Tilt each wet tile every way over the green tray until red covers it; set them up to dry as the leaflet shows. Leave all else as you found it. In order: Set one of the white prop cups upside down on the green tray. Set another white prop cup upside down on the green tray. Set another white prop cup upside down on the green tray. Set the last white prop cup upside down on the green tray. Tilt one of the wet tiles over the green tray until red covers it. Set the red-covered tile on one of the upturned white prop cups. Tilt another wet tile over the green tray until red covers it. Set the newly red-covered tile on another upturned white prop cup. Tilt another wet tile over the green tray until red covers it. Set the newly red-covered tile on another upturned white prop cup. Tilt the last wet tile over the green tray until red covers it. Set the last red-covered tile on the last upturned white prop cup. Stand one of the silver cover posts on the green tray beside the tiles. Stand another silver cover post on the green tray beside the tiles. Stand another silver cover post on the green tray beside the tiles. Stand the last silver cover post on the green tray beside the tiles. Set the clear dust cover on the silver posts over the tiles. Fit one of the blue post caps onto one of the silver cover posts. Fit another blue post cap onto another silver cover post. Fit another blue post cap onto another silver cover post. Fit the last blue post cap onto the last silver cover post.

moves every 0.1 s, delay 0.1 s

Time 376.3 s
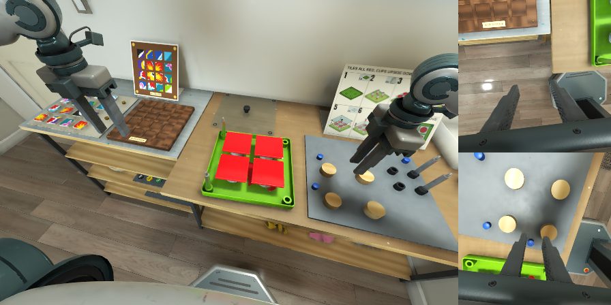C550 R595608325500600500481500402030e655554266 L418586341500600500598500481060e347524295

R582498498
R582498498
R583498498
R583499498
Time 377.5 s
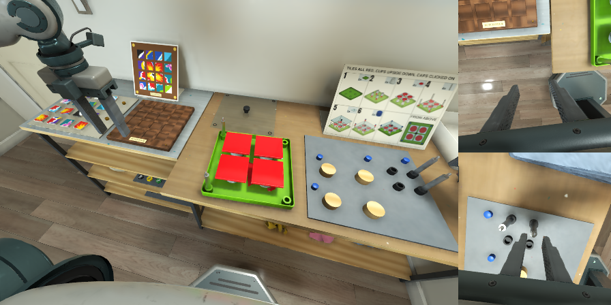C550 R669611323500600500481500402030e662554239 L418586341500600500598500481060e347524295

hold
hold
hold
hold
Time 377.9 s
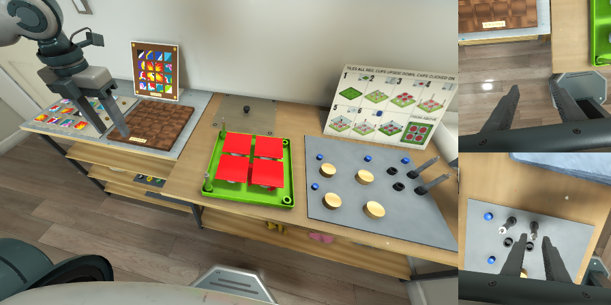C550 R669611323500600500481500402030e662554239 L418586341500600500598500481060e347524295

R497499500
hold
hold
hold
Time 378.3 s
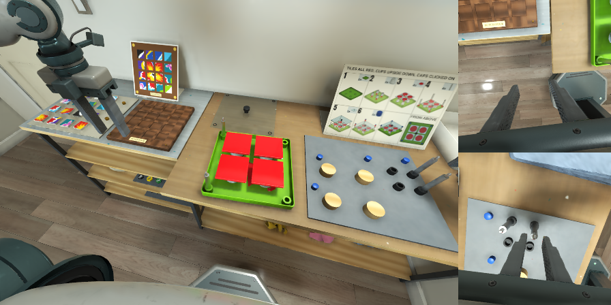C550 R669611323501600500481500402030e662554239 L418586341500600500598500481060e347524295

hold
R499510500500500501500
R499522500
R499535499
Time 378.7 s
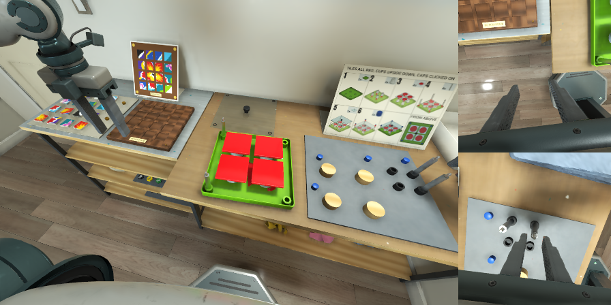C550 R669612323500600500481500402030e662554239 L418586341500600500598500481060e347524295

R499539499
R499534499
R499524499
R499513499
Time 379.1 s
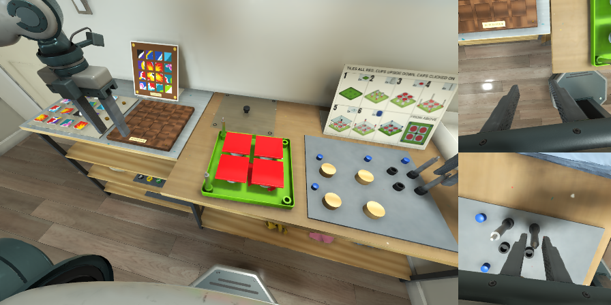C550 R668624323500600500481500402030e662557239 L418586341500600500598500481060e347524295

hold
hold
hold
R500499499500501500477
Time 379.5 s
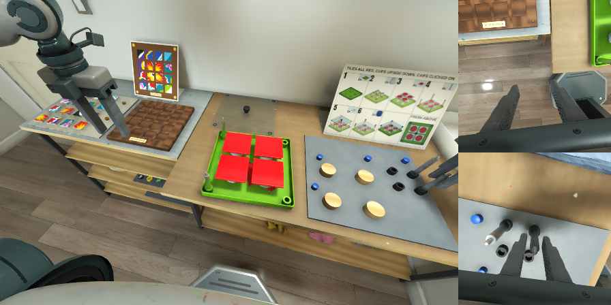C550 R668628323500600500481500402030e662558238 L418586341500600500598500481060e347524295

hold
hold
hold
R499497499
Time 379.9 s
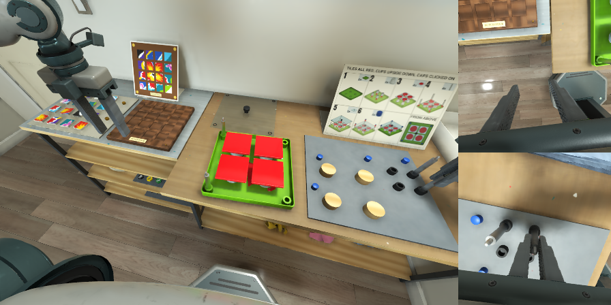C550 R668628323500600500481500402015e662558238 L418586341500600500598500481060e347524295

R499488499
R498478500
R492468504
R481463509
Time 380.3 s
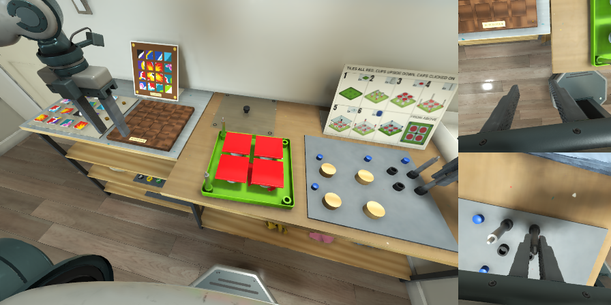C550 R668625323500600500480500402015e662557238 L418586341500600500598500481060e347524295

R461469519
R443479529
R431487535e490500543
R426491538e487498548
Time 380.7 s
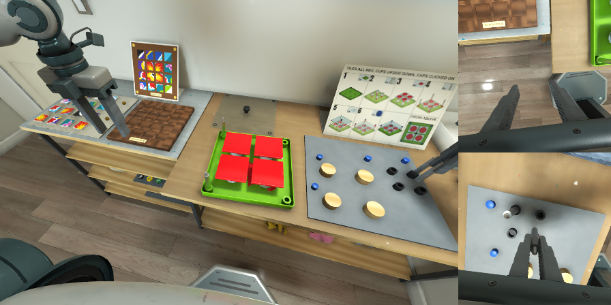C550 R657615329500600500480500402015e661556245 L418586341500600500598500481060e347524295

R425491538
R425491538
R425491538
R425492538
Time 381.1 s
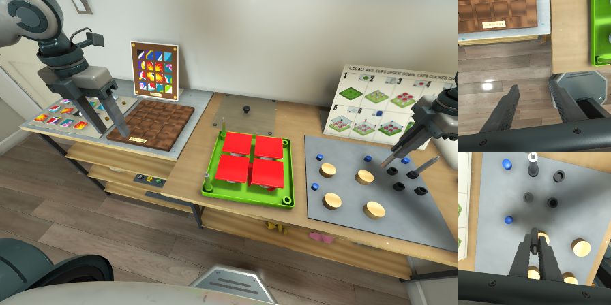C550 R632612343500600500480500402015e656556262 L418586341500600500598500481060e347524295

R426492538
R426492538501500500500
R426492538
R425492538
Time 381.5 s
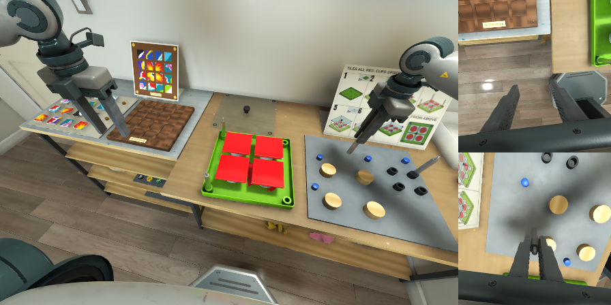C550 R607610357500600499480499402015e646556283 L418586341500600500598500481060e347524295

R425492538e450494555
R426492537
R428492536
R433494534
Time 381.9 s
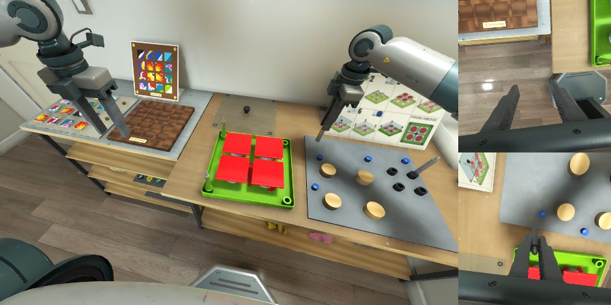C550 R581608371500600500480500402015e630554302 L418586341500600500598500481060e347524294

R447501527
R464508518
R482509509
R493505503
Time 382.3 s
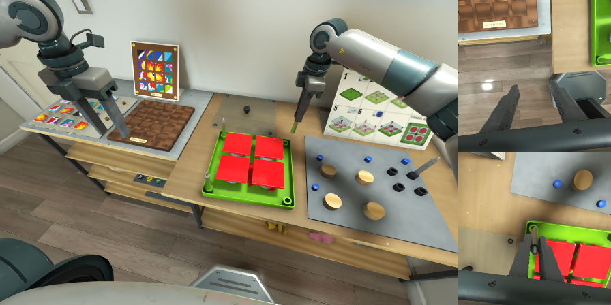C550 R562608381500600500481500402015e614554315 L418587341500600500598500481060e347525294

hold
hold
hold
hold
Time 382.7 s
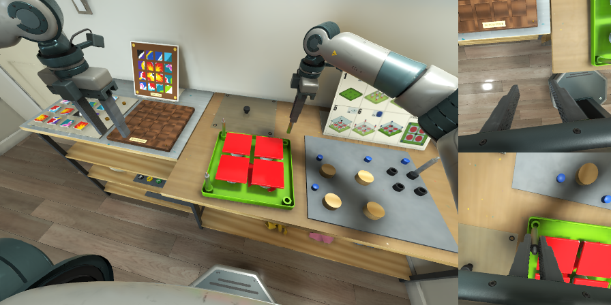C550 R560610383500600500480500402015e612554316 L418587341500600500598500481060e347525294

hold
R502499498
R503499498
R503499498
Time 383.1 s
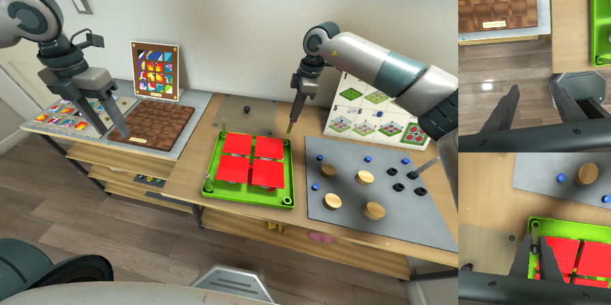C550 R560610382500600500481500402015e612554316 L418587341500600500598500481060e347525294

hold
hold
hold
R500509497
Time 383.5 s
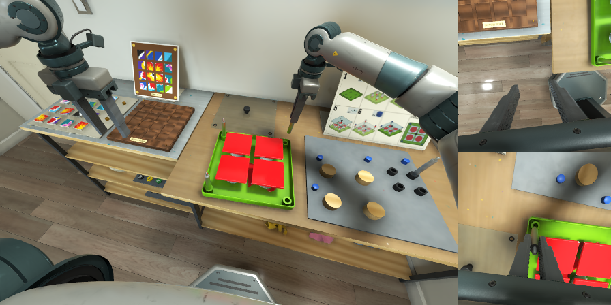C550 R560610382500600500481500402015e612554315 L418587341500600500598500481060e347525294

R499519496500499500500
R499530496
R500532498
R500528499
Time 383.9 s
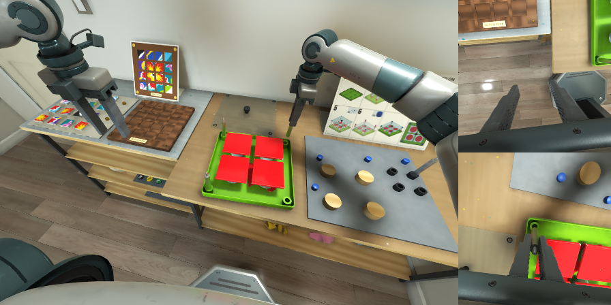C550 R560615382500600500481500402015e612557315 L418587341500600500598500481060e347525294

R500519499
R500514499
R501510498
R501507498
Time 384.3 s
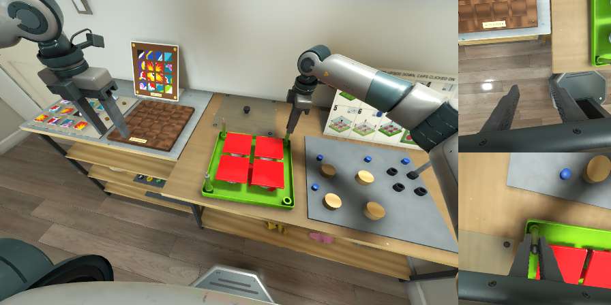C550 R560623382500600500481500402015e612562315 L418587341500600500598500481060e347525294

hold
hold
hold
hold
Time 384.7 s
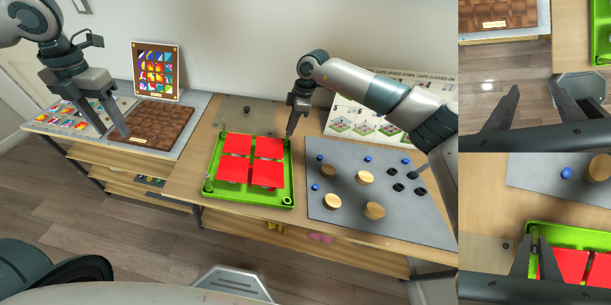C550 R560625382500600500481500402015e613563315 L418587341500600500598500481060e347525294

R501507499
R501514499
R501513499
R501507499500500500515
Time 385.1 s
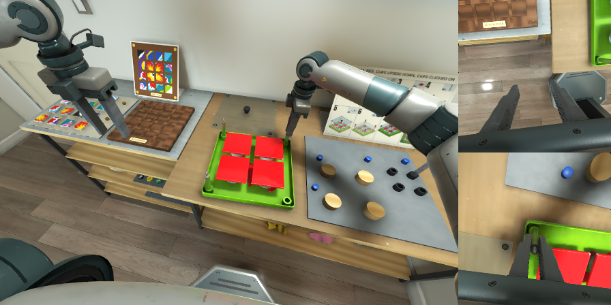C550 R560628382500600500481500402015e613564314 L418587341500600500598500481060e347525294

hold
hold
hold
R501497499
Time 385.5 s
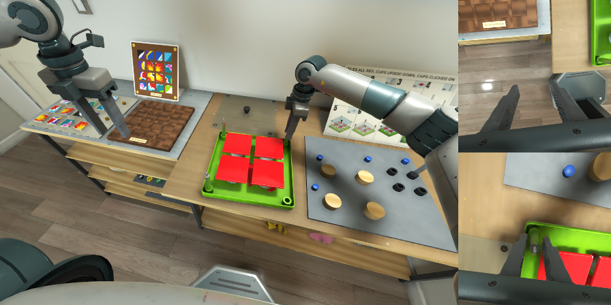C550 R560630382500600500481500402030e612565314 L418587341500600500598500481060e347525294

R501486499
R501472499
R503455498
R508446495
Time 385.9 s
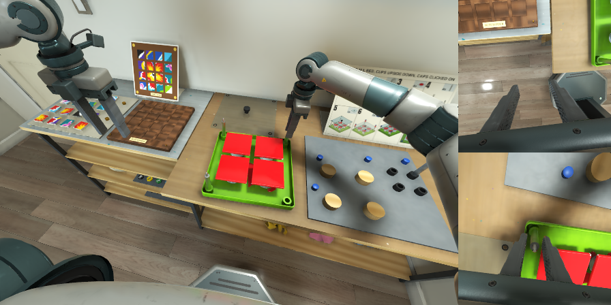C550 R560626382500600500481500402030e612563314 L418587341500600500598500481060e347525294

R530454488
R554470480
R573486474
R579494471
